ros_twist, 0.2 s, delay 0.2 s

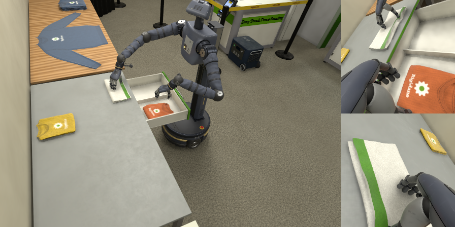R 710 -59 823, 1 0 -100, 71 70 1, 85, tips 15 -3 124, 21 97 125, 4 96 126, -13 97 122, -27 94 107. L 429 259 880, 0 0 -100, -76 65 0, 68, tips 15 -6 125, 21 -88 125, 4 -89 125, -12 -89 122, -27 -89 109. Base. Camera 1016 1498 2026, -34 -63 -69, -91 40 8

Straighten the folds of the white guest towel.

right_twist: {linear: {x: -0.004, y: 0.001, z: -0.001}, angular: {x: 0.01, y: 0.04, z: -0.19}}
right_gripper: {position: 0.085}
right_thumb: {thumb_x: 0.000, thumb_y: 0.000, thumb_z: 0.000}
right_index: {index_x: 0.000, index_y: 0.000, index_z: 0.000}
right_middle: {middle_x: 0.000, middle_y: 0.000, middle_z: 0.000}
right_ring: {ring_x: 0.000, ring_y: 0.000, ring_z: 0.000}
right_little: {little_x: 0.000, little_y: 0.000, little_z: 0.000}
left_twist: {linear: {x: 0.000, y: 0.000, z: 0.000}, angular: {x: 0.00, y: 0.00, z: 0.00}}
left_gripper: {position: 0.068}
left_thumb: {thumb_x: 0.000, thumb_y: 0.000, thumb_z: 0.000}
left_index: {index_x: 0.000, index_y: 0.000, index_z: 0.000}
left_middle: {middle_x: 0.000, middle_y: 0.000, middle_z: 0.000}
left_ring: {ring_x: 0.000, ring_y: 0.000, ring_z: 0.000}
left_little: {little_x: 0.000, little_y: 0.000, little_z: 0.000}
cmd_vel: {linear: {x: 0.000, y: 0.000}, angular: {z: 0.00}}
